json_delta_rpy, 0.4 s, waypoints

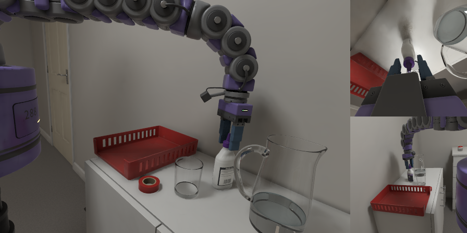R 715 -154 946, -1 0 -100, 0 -100 0, 46. Camera 400 -610 1134, 29 93 -23, 96 -28 8

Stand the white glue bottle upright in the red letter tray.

{"arm": {"position": {"x": 0.2, "y": 0.1, "z": -0.7}, "rotation": {"roll": 0.1, "pitch": -0.4, "yaw": 0.0}, "grip": 0.45}}
